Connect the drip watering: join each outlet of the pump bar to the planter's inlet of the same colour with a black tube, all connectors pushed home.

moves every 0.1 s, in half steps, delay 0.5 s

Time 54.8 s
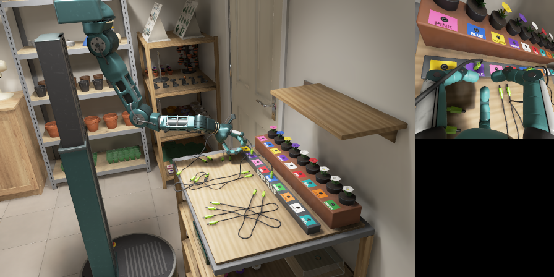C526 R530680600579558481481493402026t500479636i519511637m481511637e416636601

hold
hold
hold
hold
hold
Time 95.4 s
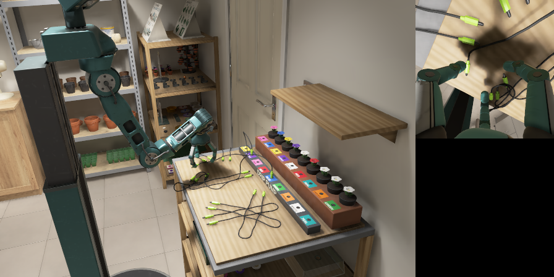C526 R482688587503600502540500408079t500452652i541524652m458524652e432655543

hold
R493496507501494496500t500504500i496498500m504498500
R483492513501486494500t500510493i492495492m509495492
R474492519504480493500t500512489i490494489m510494489
R469496524504474491500t500511486i489494486m510494485
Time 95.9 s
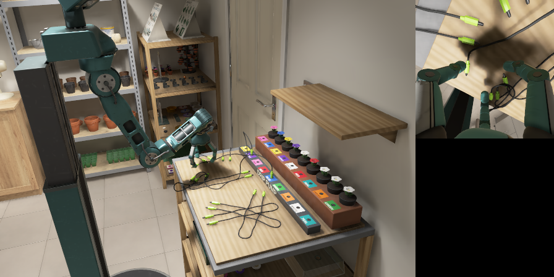C526 R482688587503600502540500408079t500452652i541524652m458524652e432655543

R471502521504476493500t500511490i490494490m509495490
R479504514503484495500i491495495m509495495
R488502508500492498500t500505498i491495498m509495498
Rt500503500i495497500m505497500
R500500500500500500500t500503500i496498500m504498500
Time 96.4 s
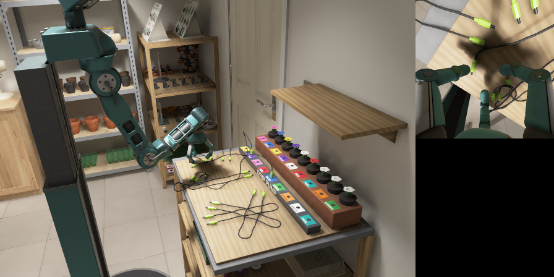C526 R478687590508600504551500414057t500463644i532518644m468518644e430656544

Rt500505500
Rt500505499i496498498m504498498
Rt500501500i499500500m501499500
Rt500503498i495497497m505497497
Rt500509495i488493492m512493492
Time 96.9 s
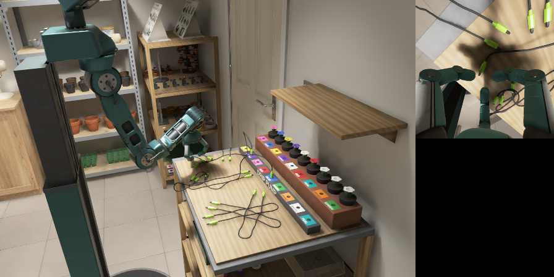C526 R474688593510599506559499420033t500473637i520511636m480512636e427657544

Rt500501501i501501501m499501501
hold
Rt500496503
R502502500
R504508503500500502500
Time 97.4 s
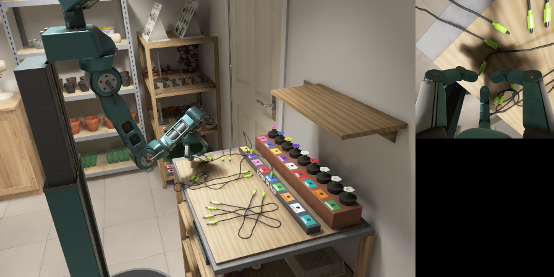C526 R474688593511599506559499420022t500478635i516509635m484509635e427657544

R507518506497498505500
R512532511494498509500
R516544513493498513500
R514546511494498511500
R511538506494500507500
